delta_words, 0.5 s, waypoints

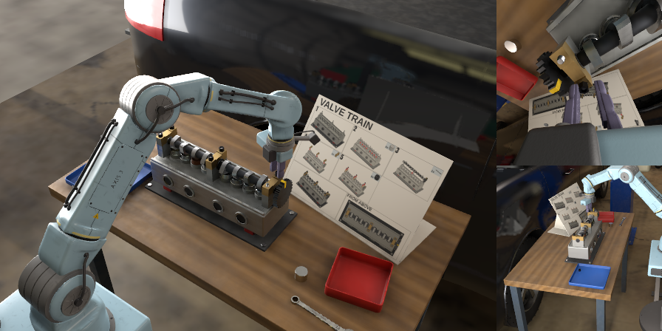R 78 838 976, 1 100 -1, -54 1 84, 21. Base. Camera 1030, 0 64 77, 100 0 0

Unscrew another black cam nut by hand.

R tipaway 0 close 21 B500500500
